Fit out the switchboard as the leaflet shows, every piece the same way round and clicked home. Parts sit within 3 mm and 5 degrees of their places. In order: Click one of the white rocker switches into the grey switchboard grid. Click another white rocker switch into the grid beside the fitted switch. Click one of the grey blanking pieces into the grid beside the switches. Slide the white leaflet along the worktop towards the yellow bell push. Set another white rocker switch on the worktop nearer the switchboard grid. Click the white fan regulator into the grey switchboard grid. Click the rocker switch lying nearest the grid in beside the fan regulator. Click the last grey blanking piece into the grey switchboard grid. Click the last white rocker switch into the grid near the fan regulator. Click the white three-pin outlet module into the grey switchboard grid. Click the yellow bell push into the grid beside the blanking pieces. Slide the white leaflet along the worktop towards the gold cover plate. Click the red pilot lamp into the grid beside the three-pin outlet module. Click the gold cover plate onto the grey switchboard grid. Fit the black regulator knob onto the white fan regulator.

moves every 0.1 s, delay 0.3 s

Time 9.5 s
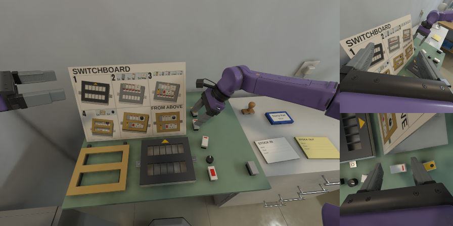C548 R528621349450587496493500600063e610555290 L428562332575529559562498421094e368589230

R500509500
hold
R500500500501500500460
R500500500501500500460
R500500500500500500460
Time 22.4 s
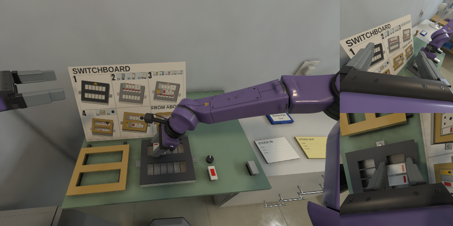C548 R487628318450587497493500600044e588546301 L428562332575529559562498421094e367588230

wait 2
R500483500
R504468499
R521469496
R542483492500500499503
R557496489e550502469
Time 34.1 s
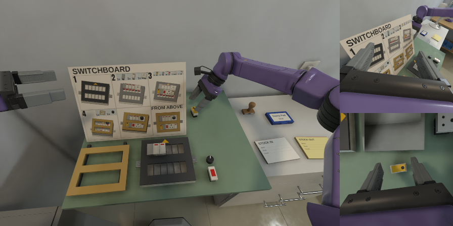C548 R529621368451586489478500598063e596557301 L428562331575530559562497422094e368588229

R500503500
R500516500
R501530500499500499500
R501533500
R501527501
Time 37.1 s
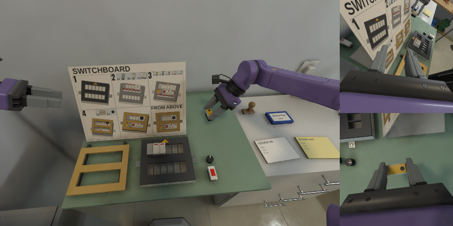C548 R543618349450587493484499599044e616554284 L415583337583549526539481410040e366570240

R529499443499504500500 L486536505486515506500
R529499444499504500500 L494538508486515506500
R527500447499504500500 L502540511487514506500
R519500462499503499500 L510542512488513506500
L513538511490512505500
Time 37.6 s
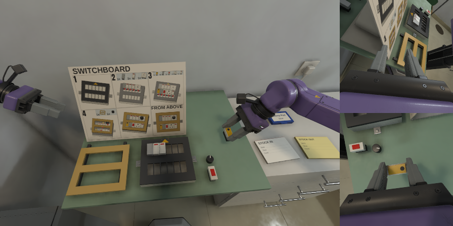C548 R556617324450586497492499600044e632567257 L406600340582558496520465408040e373558259

R503500494 L510527507493508504500
hold
hold
hold
hold
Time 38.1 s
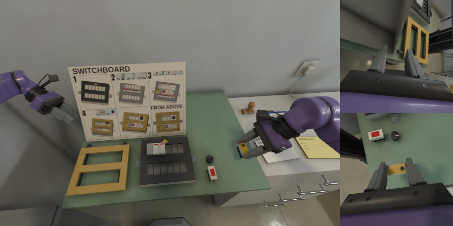C548 R563617310450587499496499600044e634585240 L409616344574561470506451413040e385560281

hold
hold
L500500501
R500500500 L499500501
hold
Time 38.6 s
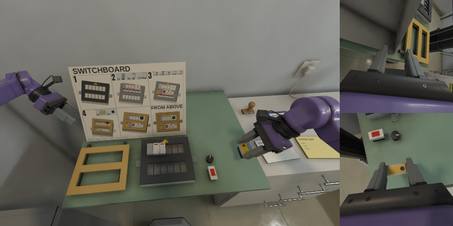C548 R563617310450587498496499600044e634585240 L409617344573561470506450414040e386560282

hold
hold
L510500500
L519500500
R500500500 L527500501
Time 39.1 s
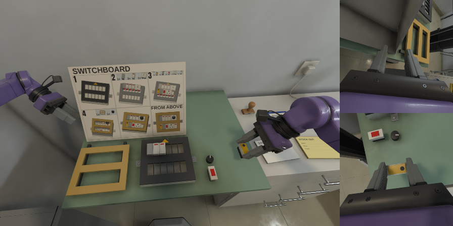C548 R563617310450587498496499600044e634585241 L409617345573561470506450413040e386560282

L527500502
L519500502500499499500
L509500501
hold
L500500499500500500460
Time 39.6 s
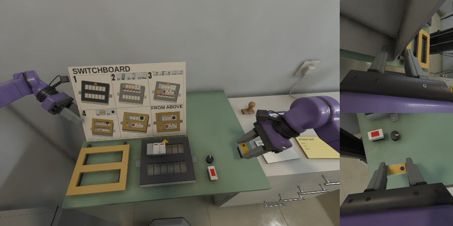C548 R563617310450587498496500600044e634585241 L417617345573561470506450414040e386559282

hold
hold
hold
hold
hold
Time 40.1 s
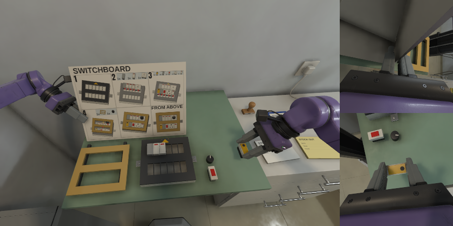C548 R563617310450587498496500600044e634585241 L419617345574561470506450414014e386559281

L507501501
L516501502
L530501503e505494504
L539501504
L545501504
L546501504
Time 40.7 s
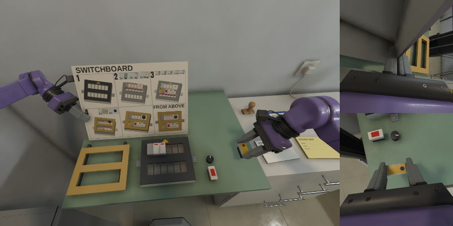C548 R563617310450587498496499600044e634585241 L422617345574561470506450414007e386559282

L546501504
L546501503
L546501504
L546501504
L546501504
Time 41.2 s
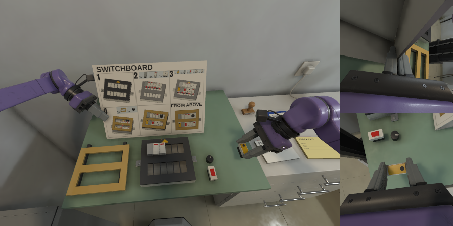C548 R563617310450587498496499600044e634585241 L441617347574561470506450414007e389557284

L546501504e518495513
L546501504e518498514
L546501504e516505514
L546501504
L546501503e516508513
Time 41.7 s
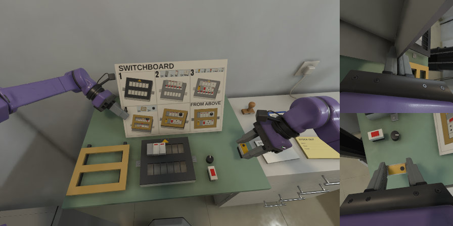C548 R563617310450587498496499600044e634585241 L461617348574561470506450414007e395556289

L546501504e518509514
L546501504e520508514
L546501504e523508515
L545501504e522511514
L538501503500500501500e520510512
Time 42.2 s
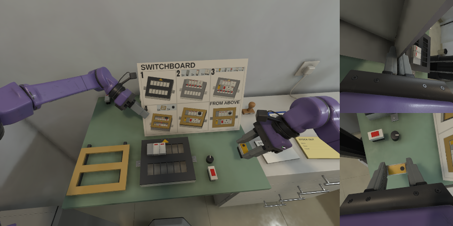C548 R563617310450587498496499600044e634585241 L481617350573561470506450414007e402558295

L529501503
L517501502
L508501501500500500528
hold
hold
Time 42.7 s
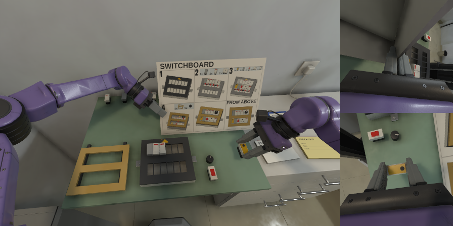C548 R563617310450587498496499600044e634585241 L496617351573561470506450414007e411562300

hold
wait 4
L500499499
hold
hold
hold
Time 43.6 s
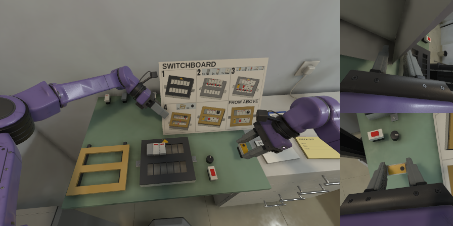C548 R563617310450587498496500600044e634585240 L499617351573561470506450414035e412563300

L480500500
L463501503501499501506
L457503514505494504500
L466505526508490508509
L475506536510487510500
L480507540511486511505
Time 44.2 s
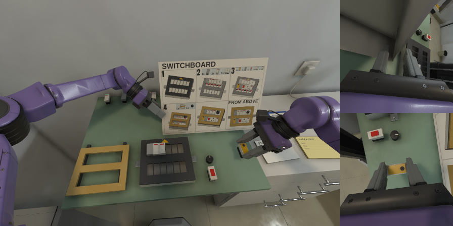C548 R563617310450587498496500600044e633585240 L493617351573561470507450414036e409562299

L480507541511486511500
L479506542512486511505
L478506542512486511500e508490501
L478506541512485511505
L479506542512485511500
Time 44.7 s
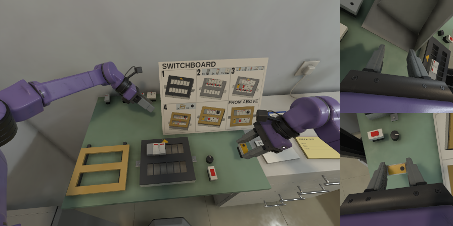C548 R563617310450587498496500600044e634585240 L482620363568572490526463411050e406560297

L479505542511485511505
L478505541511485511500
L478505539511486510500
L485503527509490507500
hold
